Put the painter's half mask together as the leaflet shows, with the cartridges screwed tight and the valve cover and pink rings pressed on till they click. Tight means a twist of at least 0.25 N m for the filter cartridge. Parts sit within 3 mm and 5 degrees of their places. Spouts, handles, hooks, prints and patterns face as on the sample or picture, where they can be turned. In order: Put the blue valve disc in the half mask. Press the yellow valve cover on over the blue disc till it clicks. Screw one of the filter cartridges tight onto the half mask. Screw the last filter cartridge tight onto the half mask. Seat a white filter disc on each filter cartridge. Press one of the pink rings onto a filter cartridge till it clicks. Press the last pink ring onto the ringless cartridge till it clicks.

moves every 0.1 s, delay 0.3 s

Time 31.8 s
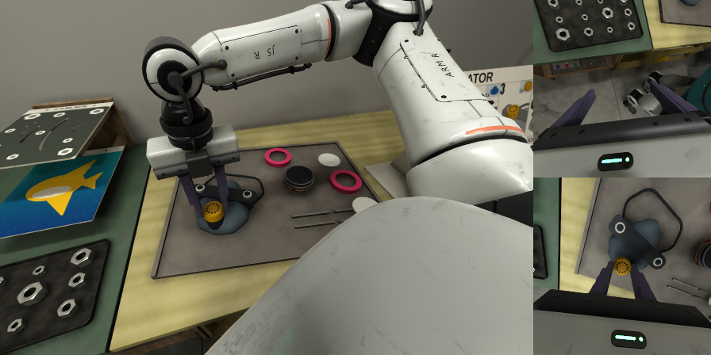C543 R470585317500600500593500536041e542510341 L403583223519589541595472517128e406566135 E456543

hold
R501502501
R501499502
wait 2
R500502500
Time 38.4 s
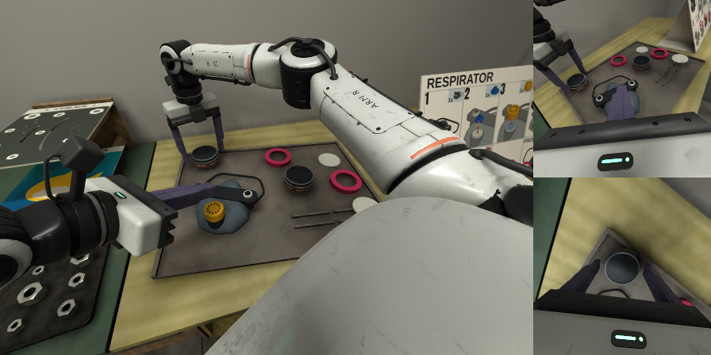C543 R451596377500600500581500559102e515526339 L472572319547550572584500445000e406583221 E456543

hold
R500500500500500500460
R500500500500500500460
R500500500500500500460
hold
R500500500500500500460
R500500500500500500490
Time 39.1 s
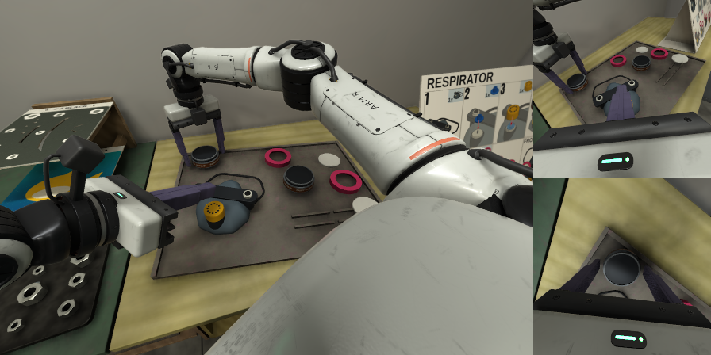C543 R451597377500600500581500559102e516527339 L472572319547550572584500445000e406583221 E456543

R500500500500500500490
R500500500500500500490
R500496499
R500489499
R505480493500497500500
R513473484500492500500
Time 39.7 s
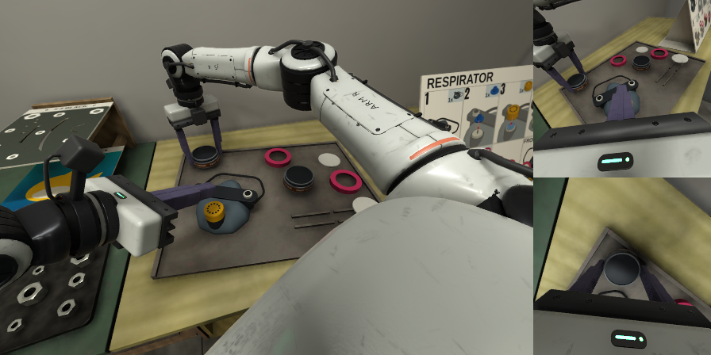C543 R451597377500600500581500559083e516527339 L472572319547550572584500445000e406583221 E456543

R520472475500488500500 L500503500
R525476468499485500500e540482506 L500507500
R528480464499484500500e541484504 L499513500
R530484462499483500500 L500518500
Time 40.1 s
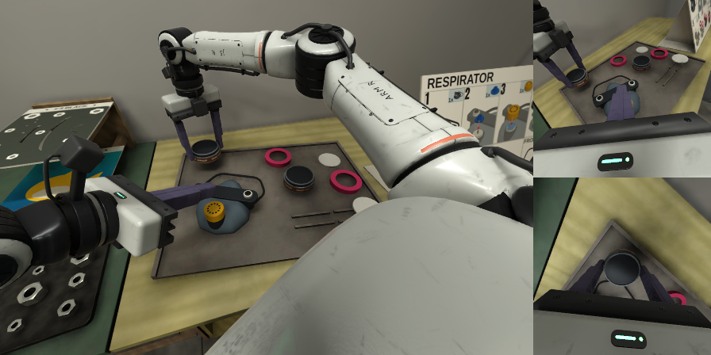C543 R455588372500600501576500565083e521522340 L472572319547550572584500445000e406583221 E456543

R530487462499483499500 L500518500
R529489463499483499500 L500514500
R529491463499483499500 L499510499
R530493463499483499500e529498498 L500509499
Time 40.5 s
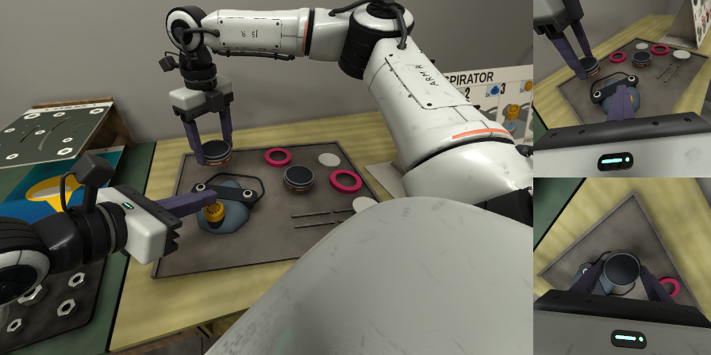C543 R467580357499600501558500582083e539515342 L472578319547550572584499445000e407586218 E456543

R528495464499483499500e527499497 L500509500
R526499466499484499500e523501497 L500511500
R521503473499487499500 L499514500499499501500
R514505483499492499500 L499515500
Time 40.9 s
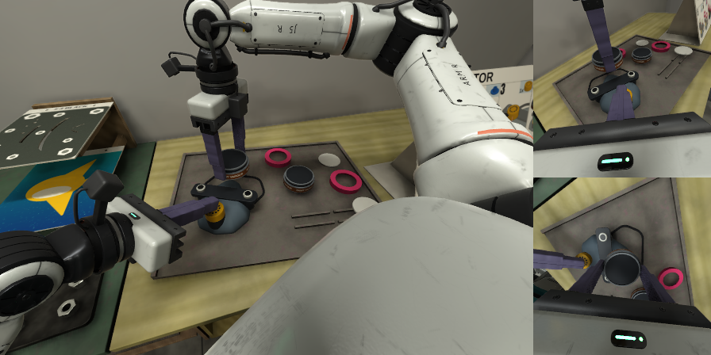C543 R479576341499600501535500594083e553515342 L472582319548549573584500445000e407588215 E456543

R507506492499496500500
R502505498
hold
hold
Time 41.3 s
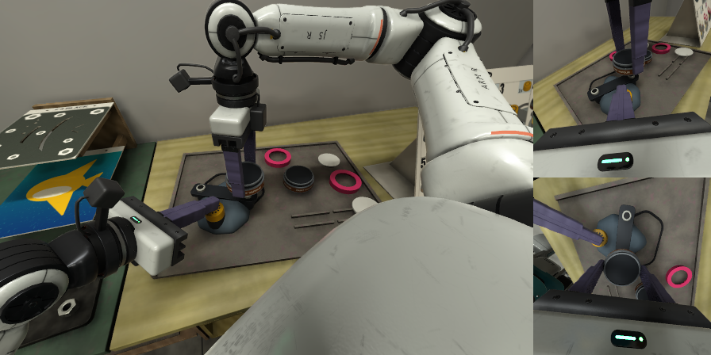C543 R487577331500600500519500598083e561516341 L472582320548547575584501446000e408590214 E456543

hold
hold
hold
R499500501
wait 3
R499507501
R499512501
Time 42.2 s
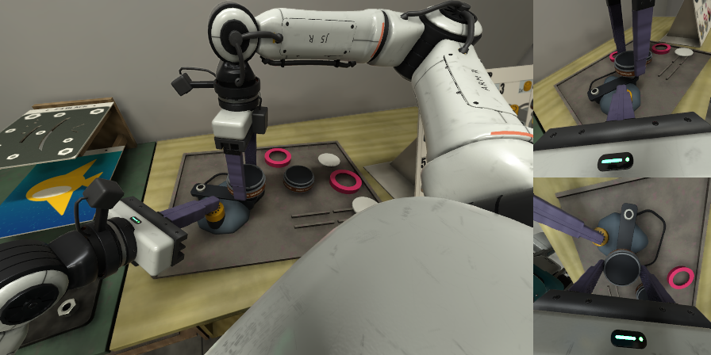C543 R487578330500600500519500598083e562516341 L472582319548546575584501446000e408590214 E456543

R499511501
R500507501
R500506501
R500505501
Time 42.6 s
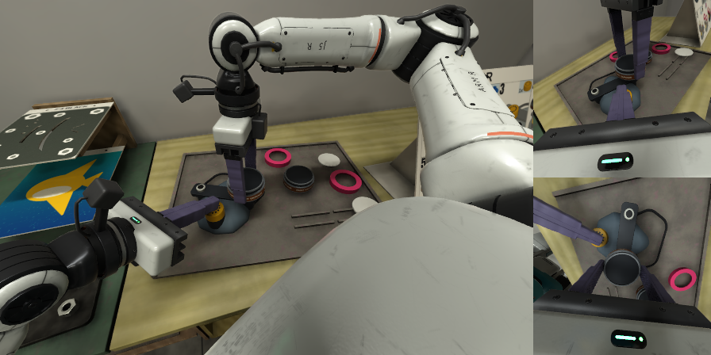C543 R487581330500600500519500598083e562517341 L472582319548546575584501446000e408590214 E456543

R499505501
R499504501500500499500
R499504501
hold
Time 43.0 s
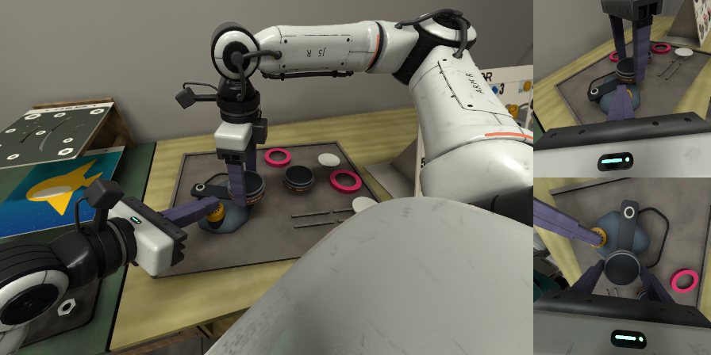C543 R487583330499600500519500598083e562518342 L472582319548546575584501446000e408590214 E456543

hold
R499504501500513499500
R499504501500528499500e499497500
R499504501500542500500e499496499
R499504501500551500500e499496499
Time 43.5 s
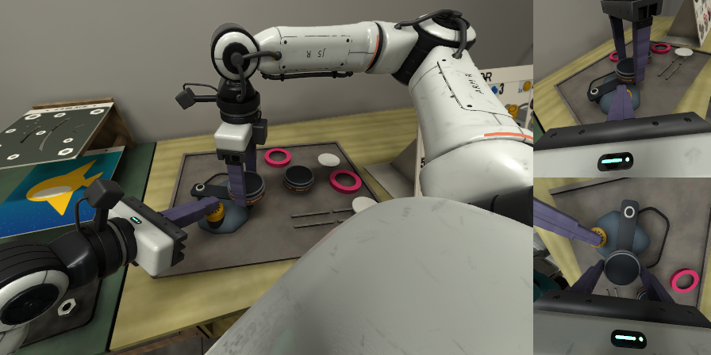C543 R487583331500600500521500598083e562519342 L472582320548546575584501446000e408590214 E456543

R499504501500555500500e499496499
R499504501500555500500e499496499
R499504501499555500500e499495498
R499504501499556500500e499494498 L498515500
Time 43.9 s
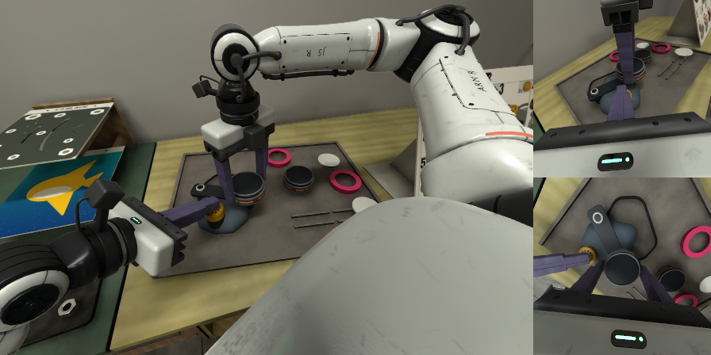C543 R487584330500600500576500565083e562517342 L472582319548546575584501446000e408590214 E456543

R499504501500556500500e499496499
R499504501500556500500e500496499
R499504501500556500500e500496499
R499504501500555500500e500494498
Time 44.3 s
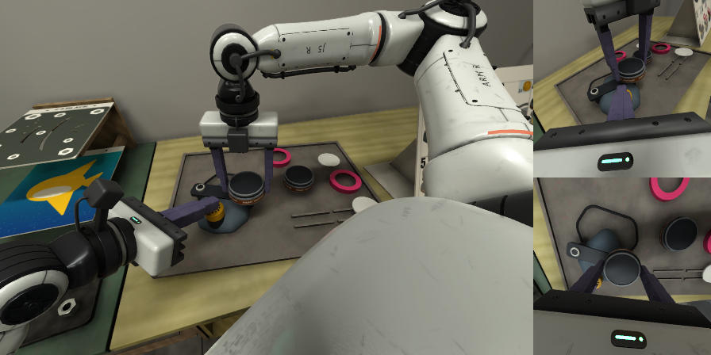C543 R487584331500600500599500487083e562515341 L472582319548547575584501446000e408590214 E456543

R499504501500555500500e500495498
R499504501500556500500e500497499
R499504501500556501500e500495498
R499504501500556500500e500493498
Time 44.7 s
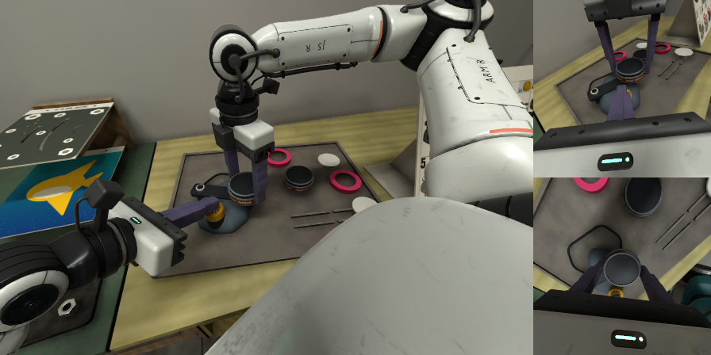C543 R487584331500600500557500418083e561512340 L472582319548546575584501446000e408590214 E456543

R499504501500556500500e500494498
R499504501500556500500e500495498
R499504501501555500500e500495498
R499504501501555500500e500493497
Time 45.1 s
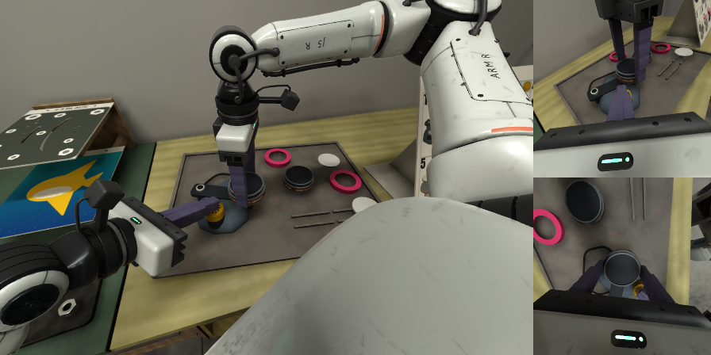C543 R487584330500600500477500403083e561510339 L472582319548547575584501446000e408590214 E456543

R499504501501556500500e499492497
R499504501501554500500e500500500
R499504501501546500500e500504502
R499504501500537500500e499500500
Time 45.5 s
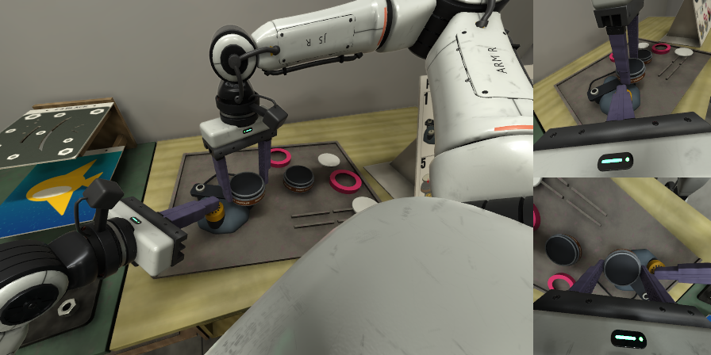C543 R487584330500600500413500451083e561507338 L472582319548546575584501446000e408590214 E456543

R499504501500526500500
R499504501501517500500
R499504501500511500500
R499504501500508500500
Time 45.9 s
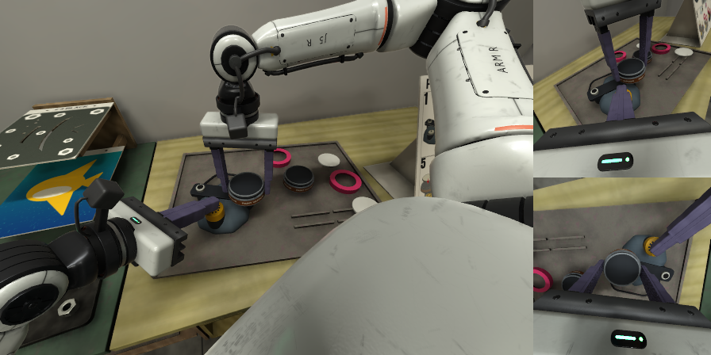C543 R487584330500600500401500512083e561507338 L472582319548546575584501446000e408590214 E456543

R499504502
hold
hold
R499503502500502500518
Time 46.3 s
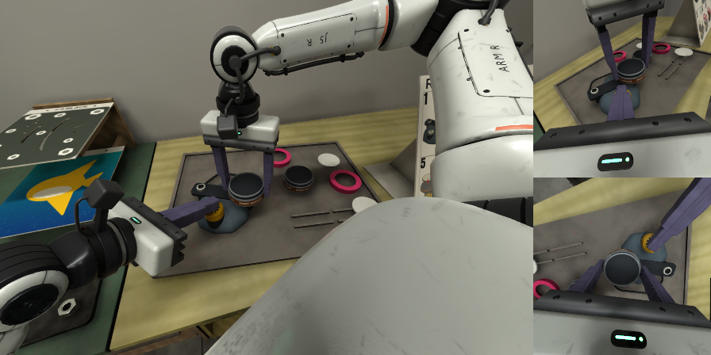C543 R487584330500600500402500522083e561506338 L472582319548547575584501446000e408590214 E456543

R499501501500500500500
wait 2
R500500501
R500498501
R500491501
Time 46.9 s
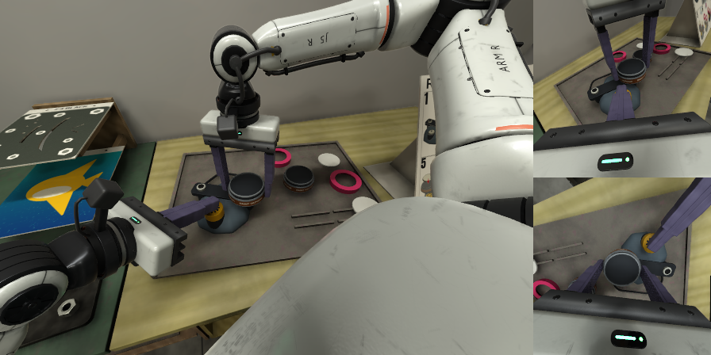C543 R487584330500600500402500522098e562506338 L472582319548546575584501446000e408590214 E456543

R501482502500498500500
R507473507500490500500
R515469511500481500500
R521477515500474499500
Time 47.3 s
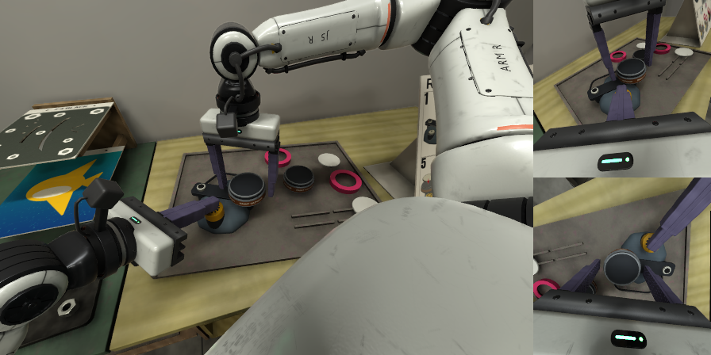C543 R488582330500600500402500522101e562506337 L472582319548546575584501446000e408590214 E456543

R525489518500470499500
R525498519500469499500e525514497
R526504519500468499500
R526508519500468499500
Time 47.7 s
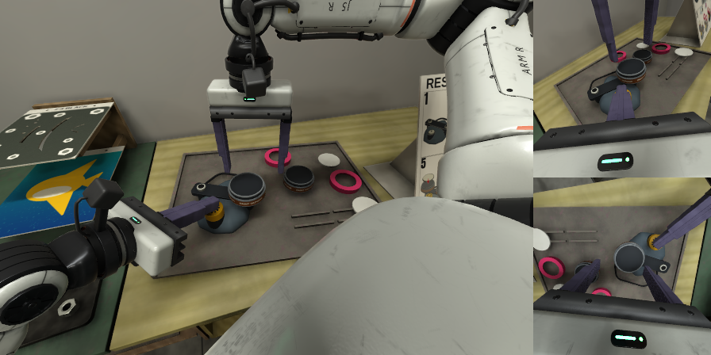C543 R493570334500600500400500497101e569507336 L472582319548546575584501446000e408590214 E456543

R526512518500468500500
R526516518500468500500
R525520518500468499500
R524525518500470499500
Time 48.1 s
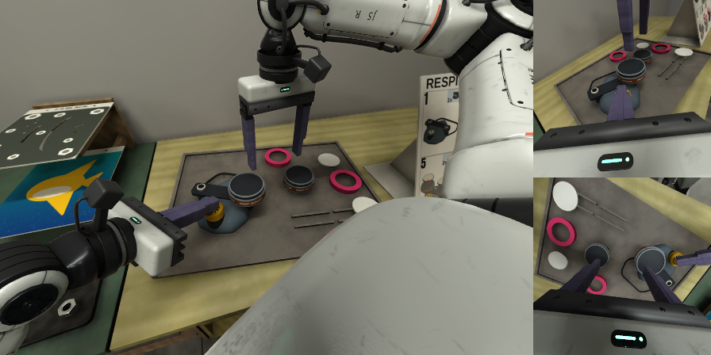C543 R505571342500600500413500451101e579515334 L472582319548546575584501446000e408590214 E456543

R522527516500473499500
R515525511500481500500
R507520506500490500500
R502512503
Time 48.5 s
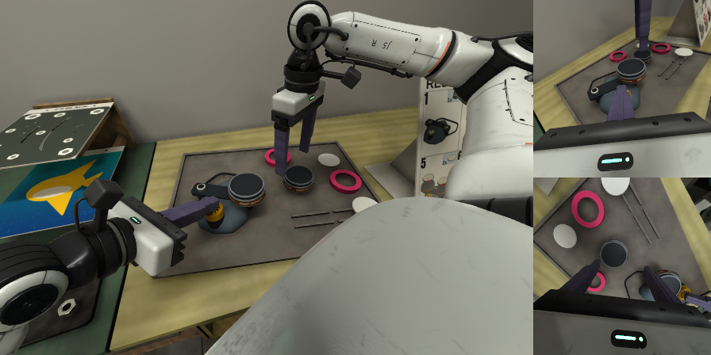C543 R516579349500600500445500416101e588526332 L472582319548546575584501446000e408590214 E456543

R500505502
hold
hold
R500506500
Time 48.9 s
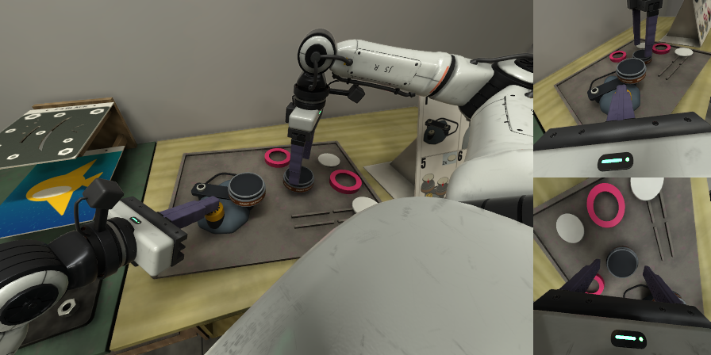C543 R521588352500600500462500408101e592531330 L472582319548546575584501446000e408590214 E456543

R500512500
R500517501
R499519501
R499516500
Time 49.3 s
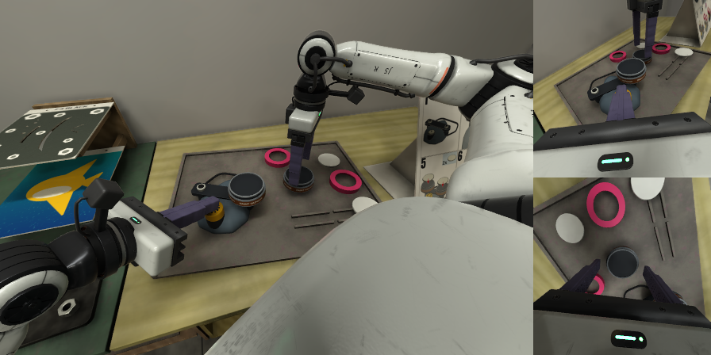C543 R521589352500600500461500408101e592531330 L472582319548546575584501446000e408590214 E456543

R500510501
R500505501
hold
hold
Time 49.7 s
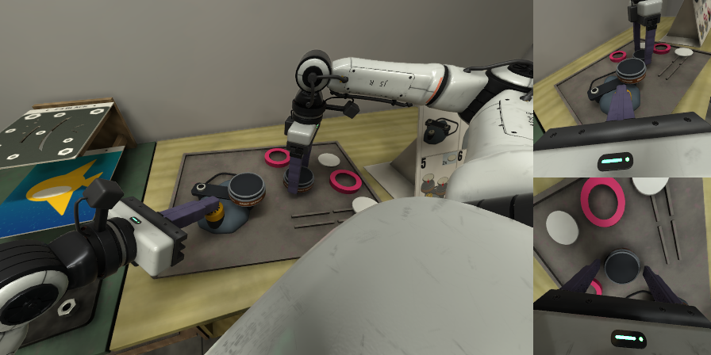C543 R521596352500600500461500408101e592532330 L472582319548546575584501446000e408590214 E456543

hold
R499500501500499500460
R499500501500499500460
R500501501500500500460
R500501501
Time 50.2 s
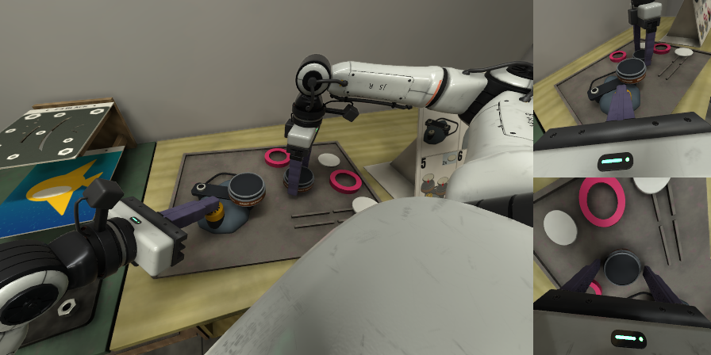C543 R521597352500600500461500408101e592533330 L472582319548546575584501446000e408590214 E456543

R500501501500500500460
R500501501500500500490
R500501501500500500490
R500501501500500500490
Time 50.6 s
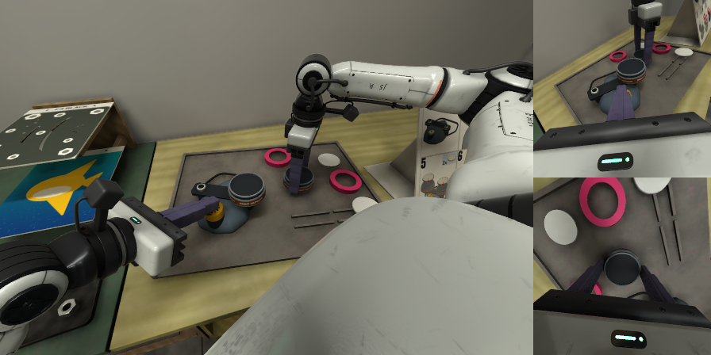C543 R521597352500600500462500408084e592533330 L472582319548546575584501446000e408590214 E456543

R499496501
R499489501
R496477500500496500500
R491465498500489499500
R483459497500479499500
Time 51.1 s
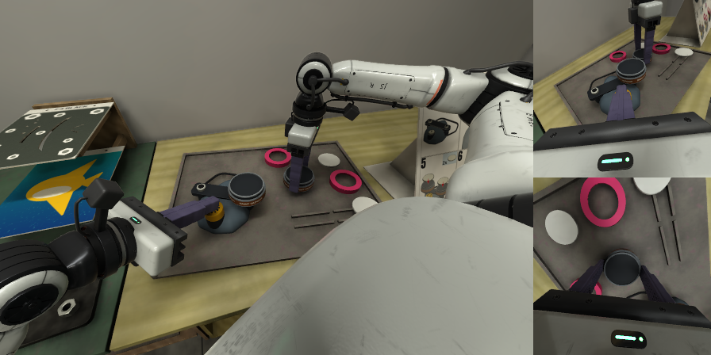C543 R521596352500600500462500408083e593533330 L472582319548546575584501446000e408590214 E456543

R475461494500467499500
R469468492499459500500e474472510
R467476492499457500500
R467483493500456500500
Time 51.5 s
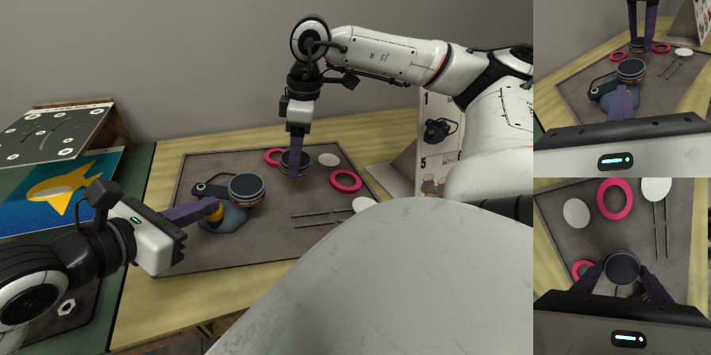C543 R515580351500600501485501401083e588528332 L472582319548546575584501446000e408590214 E456543

R466488492500455500500
R466491492500455500500
R466495492499455500500e471487505
R467498492499455500500e471489504
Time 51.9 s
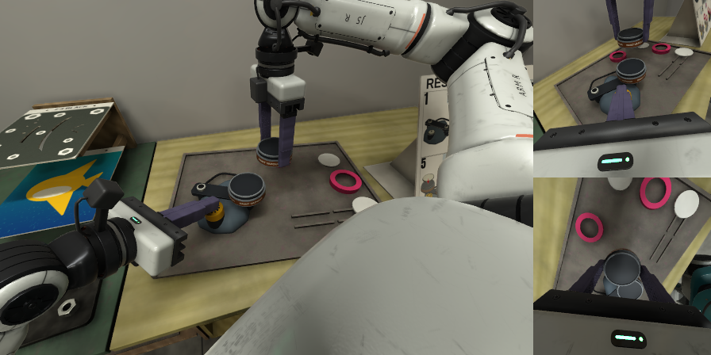C543 R501570347501600501549500413083e576517337 L472582319548546575584501446000e408590214 E456543

R467499492500455501500e470492504
R466501492500455501500
R466503492500456500500
R467506492500456500500
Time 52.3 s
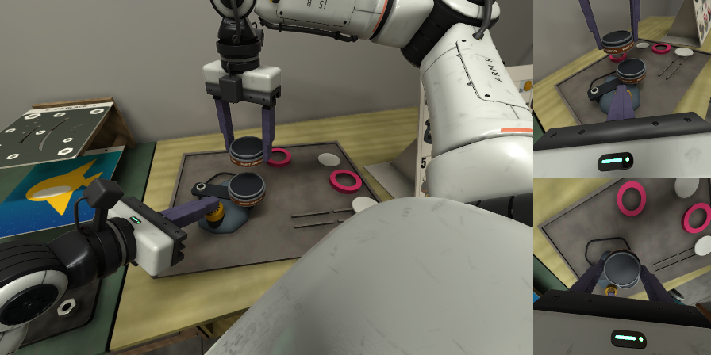C543 R487568343501600500593499464083e562511339 L472582319548546575584501446000e408590214 E456543

R467508492500455500500e469501501
R468511492500456500500e469502500
R469515493500459500500e471506500
R475517495499468500500e479509501
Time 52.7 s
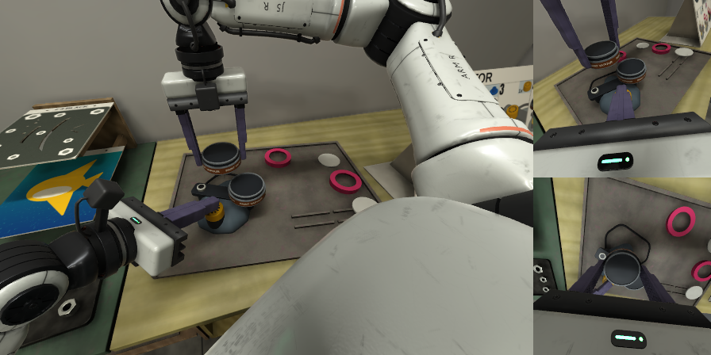C543 R472569339500600500595499530083e548511341 L472582319548546575584501446000e408590214 E456543

R485516497500480500500e487507501
R494512499500490501500
R498507500
hold
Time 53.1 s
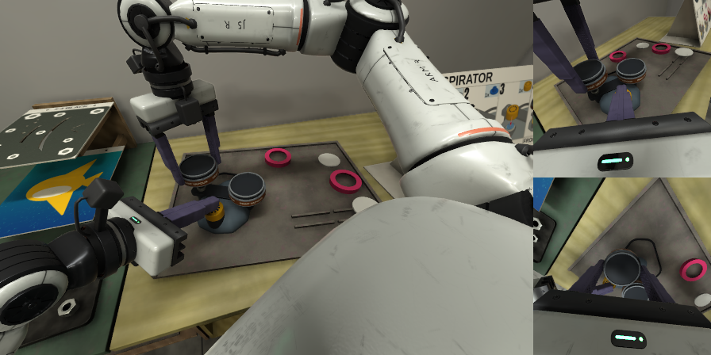C543 R460576336501600500566499575083e535513341 L472582319548546575584501446000e408590214 E456543

hold
hold
R500507502
R500512502
R500511502
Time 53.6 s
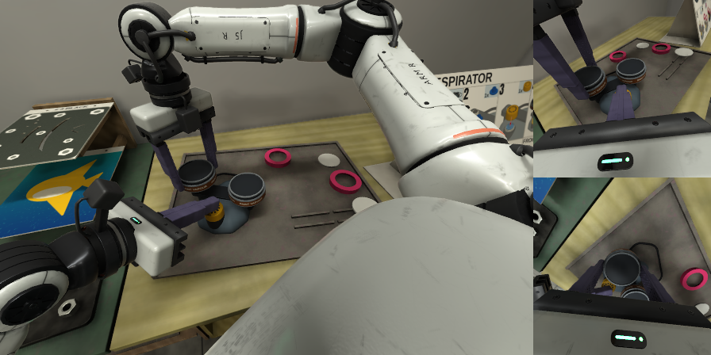C543 R459578335500600500562500579083e534514342 L472582319548546575584501446000e408590214 E456543

R499507501
R500506501
R500506501
R500505501
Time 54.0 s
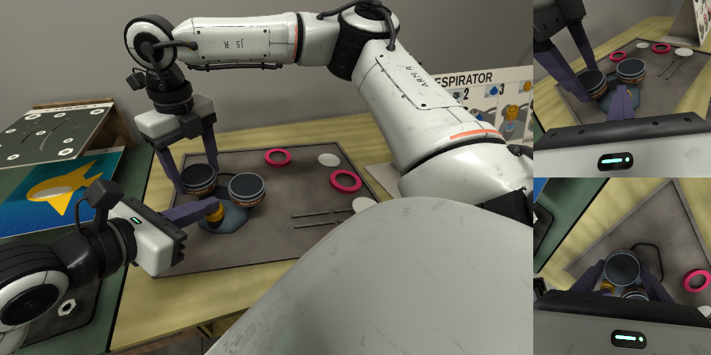C543 R459582336500600500562500579083e534516342 L472582319548546575584501446000e408590214 E456543

R500504501
R500505501
hold
hold
